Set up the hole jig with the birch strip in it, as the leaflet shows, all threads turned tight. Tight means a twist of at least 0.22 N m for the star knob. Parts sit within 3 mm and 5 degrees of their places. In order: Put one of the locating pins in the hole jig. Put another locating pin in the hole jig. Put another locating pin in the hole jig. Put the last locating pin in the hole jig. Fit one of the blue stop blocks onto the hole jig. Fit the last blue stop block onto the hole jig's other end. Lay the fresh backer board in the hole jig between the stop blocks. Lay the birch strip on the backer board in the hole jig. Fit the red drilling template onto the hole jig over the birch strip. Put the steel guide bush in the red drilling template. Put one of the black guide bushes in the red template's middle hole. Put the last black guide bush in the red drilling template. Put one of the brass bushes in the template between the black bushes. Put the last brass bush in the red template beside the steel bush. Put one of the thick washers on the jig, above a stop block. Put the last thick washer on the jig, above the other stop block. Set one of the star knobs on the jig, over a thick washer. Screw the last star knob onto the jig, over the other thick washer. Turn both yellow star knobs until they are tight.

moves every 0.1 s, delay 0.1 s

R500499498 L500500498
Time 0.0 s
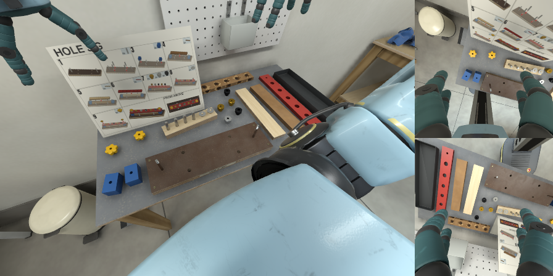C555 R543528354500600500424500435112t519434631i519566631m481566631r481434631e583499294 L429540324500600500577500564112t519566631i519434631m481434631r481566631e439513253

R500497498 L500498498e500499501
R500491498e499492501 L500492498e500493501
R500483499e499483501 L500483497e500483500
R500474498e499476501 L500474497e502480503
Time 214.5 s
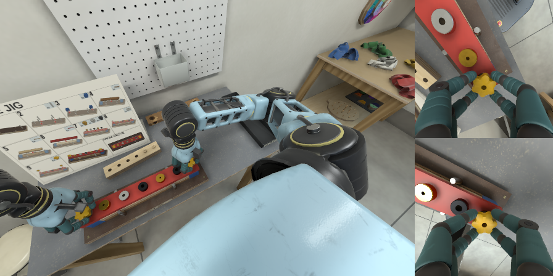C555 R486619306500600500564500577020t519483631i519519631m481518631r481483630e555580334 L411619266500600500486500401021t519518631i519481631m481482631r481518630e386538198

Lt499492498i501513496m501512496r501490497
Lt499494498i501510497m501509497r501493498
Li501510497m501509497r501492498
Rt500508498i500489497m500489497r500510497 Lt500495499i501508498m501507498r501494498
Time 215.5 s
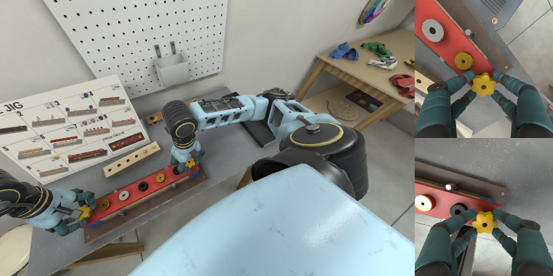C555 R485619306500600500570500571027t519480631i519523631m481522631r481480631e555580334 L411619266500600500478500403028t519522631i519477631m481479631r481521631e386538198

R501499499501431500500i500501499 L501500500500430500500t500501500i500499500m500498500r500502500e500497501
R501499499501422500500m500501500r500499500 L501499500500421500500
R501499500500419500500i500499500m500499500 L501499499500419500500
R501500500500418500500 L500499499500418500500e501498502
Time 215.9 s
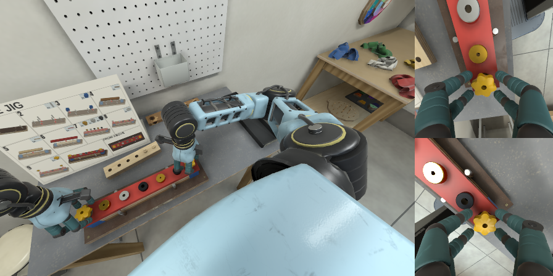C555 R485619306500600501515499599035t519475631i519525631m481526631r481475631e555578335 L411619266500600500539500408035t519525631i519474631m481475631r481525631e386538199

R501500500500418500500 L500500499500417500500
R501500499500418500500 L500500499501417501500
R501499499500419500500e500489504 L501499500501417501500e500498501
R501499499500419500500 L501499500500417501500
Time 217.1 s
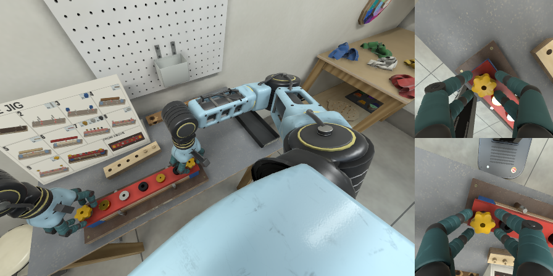C555 R485619306499600500440500420034t519475631i519525631m481525631r481475631e555570338 L411619266500600500505500600034t519525631i519474631m481475631r481525631e386537199

R501500499501418500500 L500499500500417500500
R501499499501418500500 L500499500500417500500e501497504
R500499499501418500500 L500499499500417500500
R500499499501418500500 L501500499500417500500
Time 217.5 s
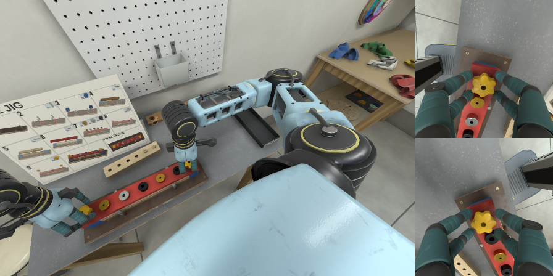C555 R486619306500600500524500403034t519475631i519525631m481525631r481475631e555567339 L411619266500600500425500566034t519525631i519474631m481475631r481525631e386537199

R501500499500419500500 L501500499500417500500e501497503
R501500499500419500500 L501500499500417500500
R501499500500418500500 L500499499500417500500
R501499500501422501500 L501499499500421500500
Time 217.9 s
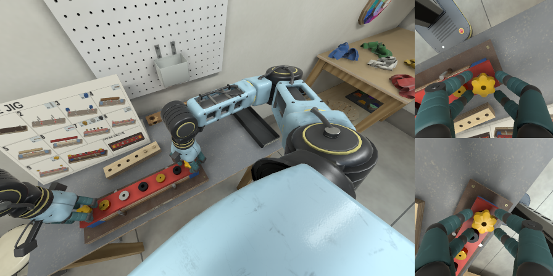C555 R485619306500600500590500457034t519475631i519525631m481525631r481475631e554565339 L411619266500600500401500483034t519525631i519474631m481475631r481525631e386535199

R501499500501442501500 L501499499500442500500
L501500499500466500500
R500500499500486500500
hold
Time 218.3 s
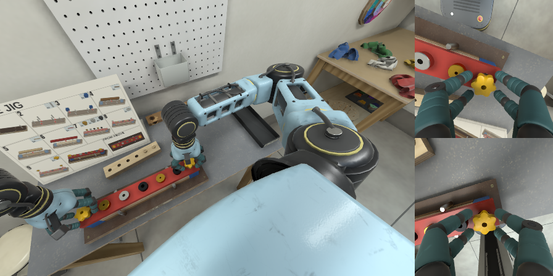C555 R486619306500600500597500525034t519475631i519525631m481525631r481475631e554564340 L411619266500600500436499424034t519525631i519474631m481475631r481525631e386536199

hold
hold
R501499499500501500500t500505500i500495500m500496500r500504500 L500499499501501500500t500495500i500505500m500505500r500496500
R501499499500502500500 L501499499501502500500
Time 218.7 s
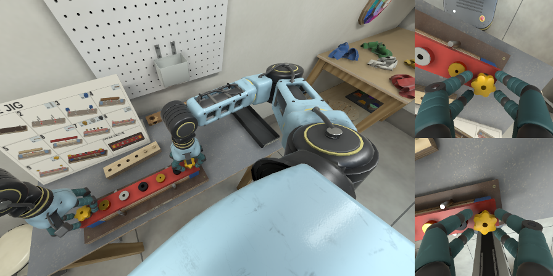C555 R485619306500600500596500529034t519475631i519525631m481525631r481475631e554564340 L411619266500600500439500421034t519525631i519475631m481475631r481525631e386536199

R501499499500503500500i500495500m500496500r500504500 L501499500500503500500t500495500i500505500m500505500r500496500
R501500500500504500500t500505500i500500499m500496500r500504500 L501500500500504500500t500495500i500505500m500506500r500496500
R501500500500506500500i500500499m500496500r500504500 L500500500500506500500t500499500i500506500m500501500r500496500
R500500499500513500500t500502500m500496500r500504500 L500500499500512500500t500499499i500501499m500501499r500499500e501496502
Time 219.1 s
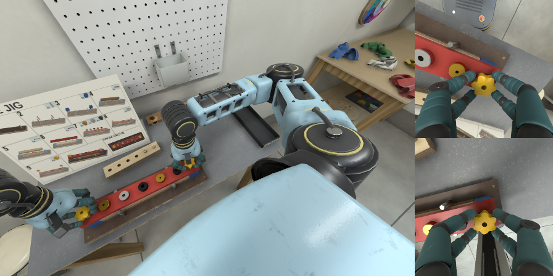C555 R485619306500600500597500526025t519481631i519522631m481521631r481480631e554564340 L411619266500600500436500423025t519520632i519479632m481480632r481521631e386536199

R500500499500532500500t500499500m500501500r500504500 L500500499500532500500t499495498i500507497m500507497r500495498
R500500499500553500500t500503499i500496499m500496499r500503499 L500500499500554500500t499491497i500513495m500513495r500489496
R501500499500569500500t500508498i500490498m500490497r500508498e500503499 L501499499500571500500t500489497i500517494m500516495r500486495
R501500499500577500500t500511496i500485495m500484494r500512495 L500499499500578500500t500490497
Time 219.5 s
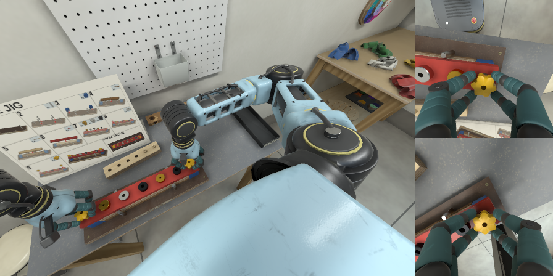C555 R485619306500600500599500490024t519481631i519522631m481520631r481483631e554565339 L411619266500600500413500451022t519519631i519480631m481481631r481519630e386535199

R501499499500580500500i500486496r500513495 L500499499500581500500
R501499499500581500500m500486495 L500499499500582500500e500501501
R501499499500581500500 L500499499500582500500
R501499498500581500500 L500499499500582501500
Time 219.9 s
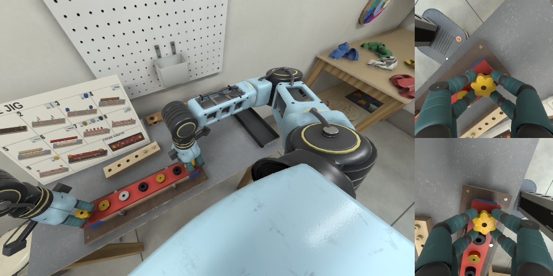C555 R485619306500600500557500418021t519483630i519520630m481518630r481483631e555567339 L411620266500600500406500534021t519518631i519481631m481482631r481518630e386536199

R501499498500581500500 L500499499500582501500e500501502
R500499498499582500500 L500499499501583500500
R500499498499582500500e500504499 L500499499500583500500
R500499498499582500500 L500499499500583500500
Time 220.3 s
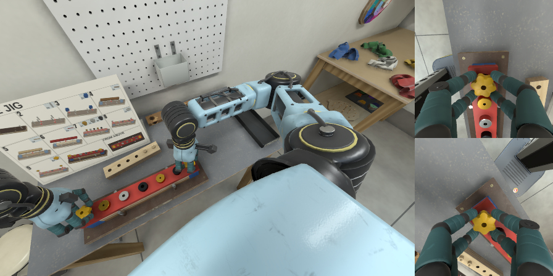C555 R485619306500600500474500404021t519482631i519519630m481518630r481483631e554569338 L411619266500600500468500595021t519518631i519481631m481482631r481518630e386537199

R500499498500581500500 L500499499500582500500e500500501
R500499498500581500500 L500499499501582500500
R500499498500581500500 L500499499501582500500
R500499498500581501500 L500499499501583500500e500500500
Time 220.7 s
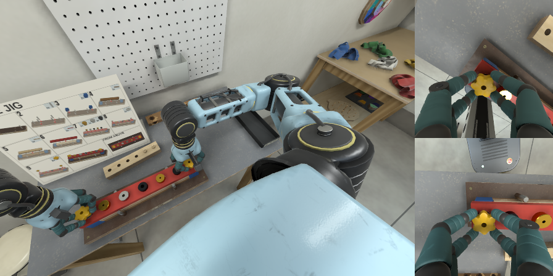C555 R486619306500600500409500459021t519482630i519519630m481518630r481483631e554571338 L411619266500600500553500585021t519518631i519481631m481482631r481518630e386537199

R500499498500581501500 L500499499500583500500
R499499498500581501500 L500499500500583500500
R499499498499581501500 L500499500500582500500e500500501
R499499498499581501500e500508497 L500499500500582500500
